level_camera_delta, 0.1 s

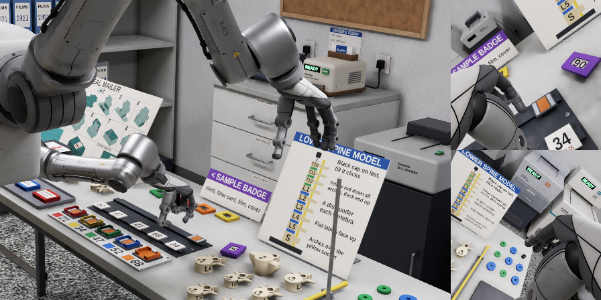R 154 382 1308, 0 100 0, 77 0 64, 104, tips 9 -10 133, 25 112 135, 7 113 135, -11 113 131. L -87 724 1728, 2 100 -1, -74 1 -68, 22, tips 15 -24 122, 17 -77 124, 7 -47 80, -11 -44 71. Base. Camera 782, 1 29 96, 100 -5 0

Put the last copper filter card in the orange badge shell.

R500500500 L539503509501501501501t500500500i500500500m500500500r500500500 B500500500
